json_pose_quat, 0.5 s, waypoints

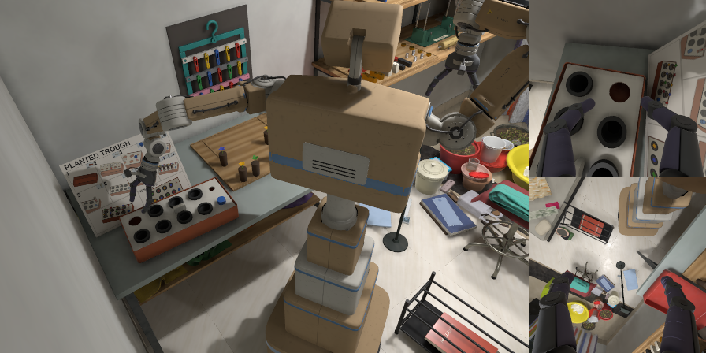R 290 -250 468, 0 0 -100, 0 100 0, 126, tips 0 -74 146, 0 74 147. L -280 679 137, -51 18 -84, 34 94 0, 67, tips 0 42 146, 0 -42 147. Base. Camera -948 -227 1127, 66 36 -66, 44 -90 -5
{"right": {"position": [0.290, -0.250, 0.468], "rotation": [0.000, 0.000, -1.000, 0.001], "gripper": 0.126, "thumb": [0.000, -0.074, 0.146], "index": [0.000, 0.074, 0.147]}, "left": {"position": [-0.280, 0.679, 0.137], "rotation": [0.280, -0.166, -0.944, -0.048], "gripper": 0.067, "thumb": [0.000, 0.042, 0.146], "index": [0.000, -0.042, 0.147]}, "base": [0.000, 0.000, 0.000]}

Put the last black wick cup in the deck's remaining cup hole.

{"right": {"position": [0.291, -0.251, 0.468], "rotation": [0.001, 0.000, -1.000, 0.000]}, "left": {"position": [-0.119, 0.652, 0.136], "rotation": [0.257, -0.417, -0.864, -0.121], "gripper": 0.071, "thumb": [0.000, 0.044, 0.146], "index": [0.000, -0.044, 0.147]}}
